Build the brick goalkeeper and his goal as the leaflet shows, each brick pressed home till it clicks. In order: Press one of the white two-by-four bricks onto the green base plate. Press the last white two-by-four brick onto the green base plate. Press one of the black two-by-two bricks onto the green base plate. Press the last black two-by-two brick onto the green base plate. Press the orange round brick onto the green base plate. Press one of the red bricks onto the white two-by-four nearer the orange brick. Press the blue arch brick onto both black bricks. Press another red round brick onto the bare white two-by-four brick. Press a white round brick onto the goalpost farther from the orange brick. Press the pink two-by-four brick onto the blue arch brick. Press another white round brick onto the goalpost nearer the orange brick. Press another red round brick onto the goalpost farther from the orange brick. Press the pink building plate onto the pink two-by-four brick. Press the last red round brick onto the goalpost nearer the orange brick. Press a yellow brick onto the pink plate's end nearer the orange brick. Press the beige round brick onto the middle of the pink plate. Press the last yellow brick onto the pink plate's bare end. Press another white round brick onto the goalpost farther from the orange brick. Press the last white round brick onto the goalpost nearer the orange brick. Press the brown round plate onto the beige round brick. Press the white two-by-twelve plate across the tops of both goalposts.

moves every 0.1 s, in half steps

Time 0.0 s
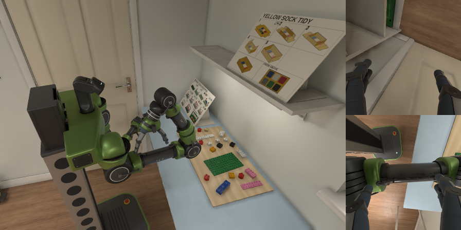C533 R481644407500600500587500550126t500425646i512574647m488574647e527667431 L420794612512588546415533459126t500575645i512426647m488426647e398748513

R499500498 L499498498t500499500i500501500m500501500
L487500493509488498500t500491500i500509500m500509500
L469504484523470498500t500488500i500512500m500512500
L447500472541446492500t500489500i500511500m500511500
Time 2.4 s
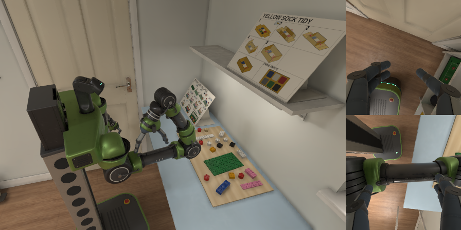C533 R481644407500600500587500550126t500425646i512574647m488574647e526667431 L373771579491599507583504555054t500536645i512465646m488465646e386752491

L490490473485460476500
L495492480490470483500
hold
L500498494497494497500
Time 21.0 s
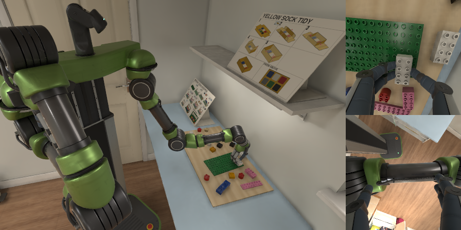C533 R426576340500600500577500436126t500425646i512574647m488574647e465599305 L611719459496600498592505538025t500521644i512479646m488479646e511674454

L497506501
L498508499
L498514499
L498520499
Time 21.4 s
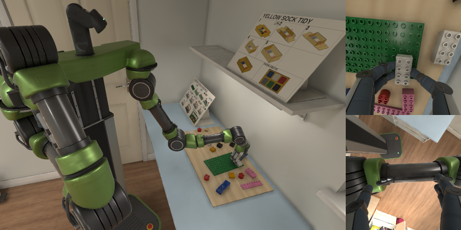C533 R426576340500600500577500436126t500425646i512574647m488574647e465599305 L611720459496600498592504538025t500521644i512479646m488479646e511674454

L498526499
L498530499500500500500
L497530501
L497524501t500474488i500521492m500521492
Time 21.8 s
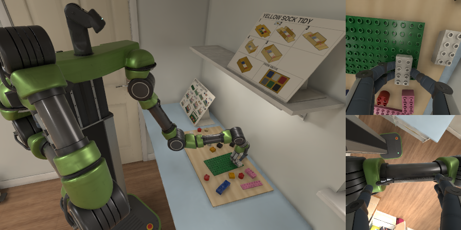C533 R425576340500600500577500436126t500425646i512574647m488574647e465599305 L611721459497600498592503538025t500521644i512478646m488479646e511674454

L497512501
L498500499
L496498499
hold
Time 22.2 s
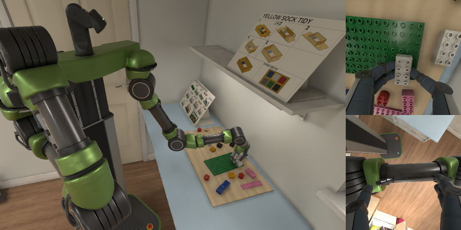C533 R426576340500600500577500436126t500425646i512574647m488574647e465599305 L611721459496600498592504538025t500520644i512478646m488478646e511674454

hold
hold
hold
hold
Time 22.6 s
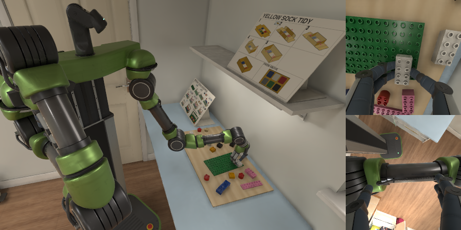C533 R426576340500600500577500436126t500425646i512574647m488574647e465599305 L611721459496600498592504538025t500520644i512478646m488478646e511674454

L497498501t500480493i500517495m500517495
L497496501t500493498i500506499m500506499
L497490501t500501500i500499500m500499500
L497482501t500502500i500498500m500498500
L498466499t500503500i500497500m500497500
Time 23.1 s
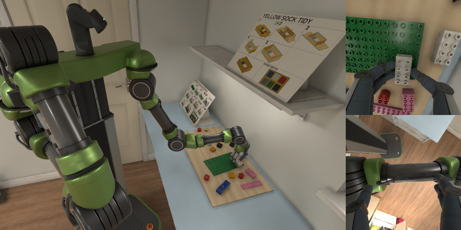C533 R426576340500600500577500436126t500425646i512574647m488574647e465599305 L611719459496600498592504538030t500523644i512476647m488476647e511674454

L499454502t500503500i500497500m500496500
L508452515t500511501i500490500m500490500
L518458534501502498500
L537474559501504496500t500508501
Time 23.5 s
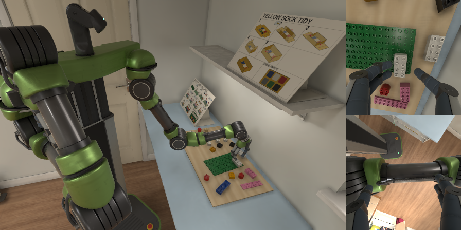C533 R426576340500600500577500436126t500425646i512574647m488574647e465599305 L613712463497600498593504537049t500533645i512467647m488467647e513673454

L552488579502506494500t500504500
L552506583502506494500
L546516575502506494500
L531522553t500501500
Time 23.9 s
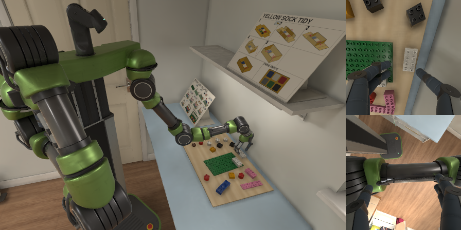C533 R426576340500600500577500436126t500425646i512574647m488574647e465599305 L621712475499600499594501534053t500535645i512466647m488466647e520669460

L517524531
L504516512
hold
hold
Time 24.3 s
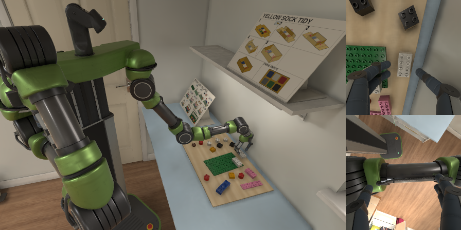C533 R426576340500600500577500436126t500425646i512574647m488574647e464599305 L623715479501600500594499533052t500535645i512465647m488466647e521668461

Lt500502500
hold
L501502503t500497500i500504500m500504500
L503514503t500496500i500505500m500505500
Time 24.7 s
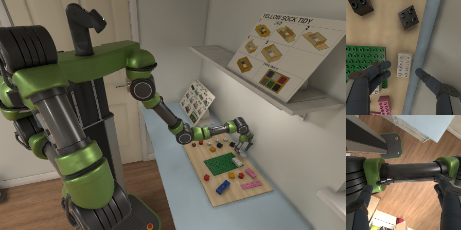C533 R426576340500600500577500436126t500425646i512574647m488574647e465599305 L623716479501600500594499533049t500533645i512467647m488467647e521668461

L503528503t500495500i500505500m500505500
L502532501t500495500i500505500m500505500
L502530501t500495500i500505500m500505500
L500518500t500495500i500505500m500505500
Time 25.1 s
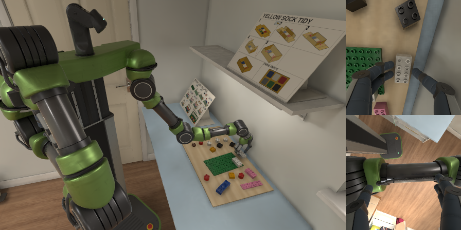C533 R426576340500600500577500436126t500425646i512574647m488574647e465599305 L624721479501600500594499534035t500525645i512473647m488473647e521668461

Lt500496500i500505500m500505500
Lt500496500i500505500m500505500
Lt500496500i500505500m500505500
Lt500499500i500501500m500501500
L496494499t500489496i500508497m500508497
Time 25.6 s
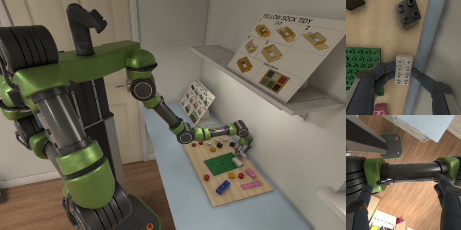C533 R426576340500600500577500436126t500425646i512574647m488574647e465599305 L624722479500600500594500534029t500523646i512477647m488477647e522667461

L494476498t500479491i500516494m500516494
L486456491t500472487i500522492m500522492
L462440475t500474488m500521492
L431438454501498503500t500474488i500522492m500522492
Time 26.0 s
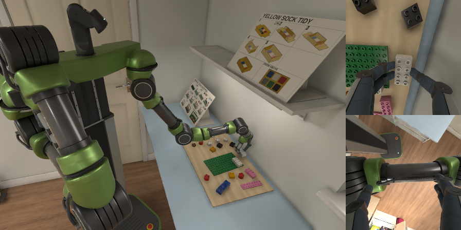C533 R427576340500600500577500436126t500425646i512574647m488574647e465599305 L621715477500600500594500534025t500520644i512478646m488478646e520669461

L398448432501498504500
L379462415499496504500
L366478408498496506500
L363490405498496506500
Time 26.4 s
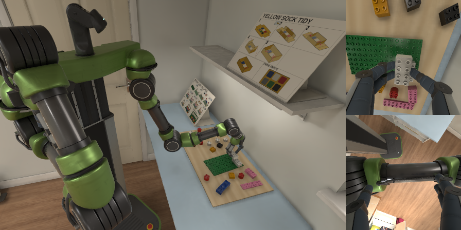C533 R426576340500600500577500436126t500425646i512574647m488574647e465599305 L600709462498600500593502536025t500520644i512478646m488478646e504677455

L366502408498496506500
L373512413
L390524425499496504500
L412534441
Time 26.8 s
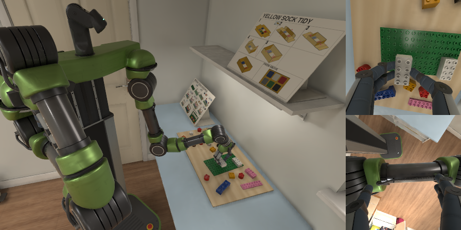C533 R426576340500600500577500436126t500425646i512574647m488574647e465599305 L581710449497600499593503537025t500520644i512478646m488478646e486683452

L443538462499498504500
L468538481
L487526494
hold
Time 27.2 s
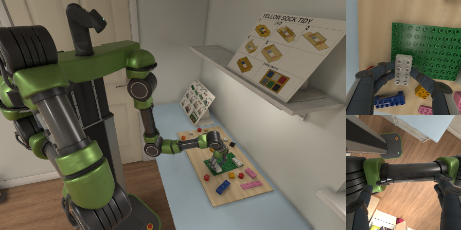C533 R426576340500600500577500436126t500425646i512574647m488574647e465599305 L574717444495600499592505538025t500520644i512478646m488478646e478684452

hold
hold
hold
L497506501499500497500
L496512501499500496500
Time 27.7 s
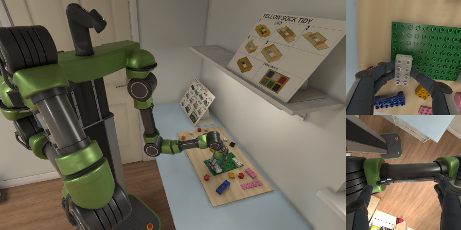C533 R426576340500600500577500436126t500425646i512574647m488574647e465599305 L574717444496600498592505538025t500520644i512478646m488478646e478684452

L496514501
L496510501
L497508501
L498508499
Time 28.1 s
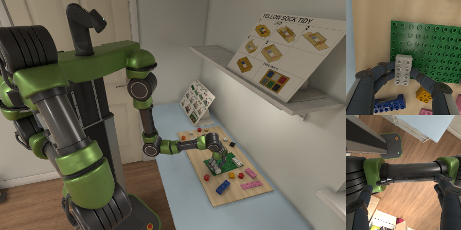C533 R426576340500600500577500436126t500425646i512574647m488574647e465599305 L574720444497600498592503538025t500520644i512478646m488478646e476684452

L500514500
L500522500
L500528500t500476489i500523491m500523491
L499532502
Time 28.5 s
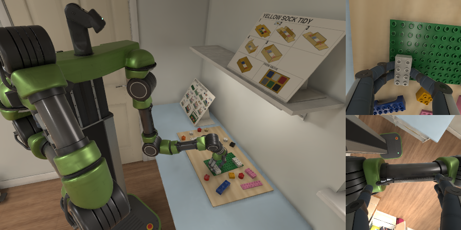C533 R425576340500600500577500436126t500425646i512574647m488574647e465599305 L574721444498600498592503538025t500519643i512477646m488477646e476684452

Lt500475489i500522492m500522492
L497524501
L497514501
L497502501
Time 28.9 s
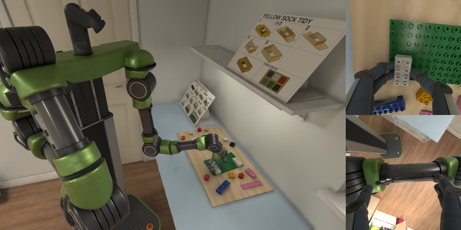C533 R426576340500600500577500436126t500425646i512574647m488574647e465599305 L574721444498600498592503538025t500519643i512477646m488477646e476684452

L497500501
hold
hold
hold
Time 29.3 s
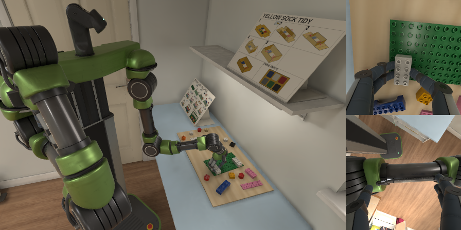C533 R426576340500600500577500436126t500425646i512574647m488574647e465599305 L574721444497600498592503538025t500519643i512477646m488477646e476684452

hold
L498500499t500481493i500517495m500517495
L498498499t500493498i500506499m500506499
L498492499t500501500i500499500m500499500
L497484501t500502500i500498500m500498500
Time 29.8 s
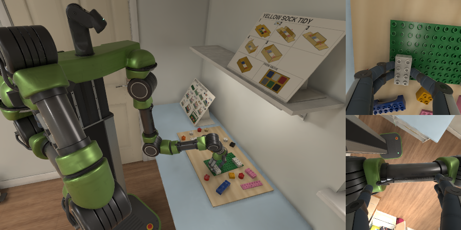C533 R426576340500600500577500436126t500425646i512574647m488574647e465599305 L574721444497600498592503538028t500521644i512476646m488476647e476684452

L499466502t500503500i500497500m500497500
L503450505501498498500t500503500i500496500m500496500
L513442523501494498500t500512501i500491500m500491500
L530446548500488500500
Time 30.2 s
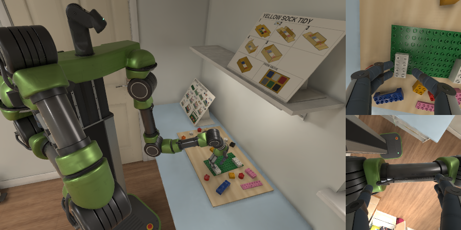C533 R426576340500600500577500436126t500425646i512574647m488574647e465599305 L575712446498600499592503540043t500529645i512469647m488469647e478684452

L555460582500482500500t500509501
L574474607500474500500
L586488626503470499500
L589496631503468499500t500501500i500499500m500499500
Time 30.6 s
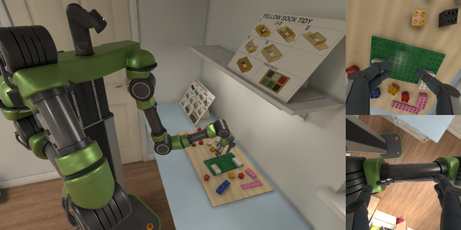C533 R426576340500600500577500436126t500425646i512574647m488574647e465599305 L588708464498600498584503553052t500535645i512466646m488466647e491682454

L590504634503470497500t500501500
L588510633503470497500
L587516631503470497500
L581518622503470497500
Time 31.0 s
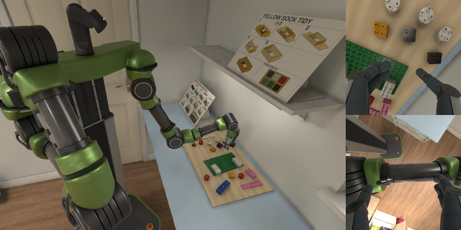C533 R426576340500600500577500436126t500425646i512574647m488574647e465599305 L602710485499600499575502566053t500536645i512465646m488465647e507676460

L570520604503474497500
L556522584503480497500
L540522558503486499500
L524522536
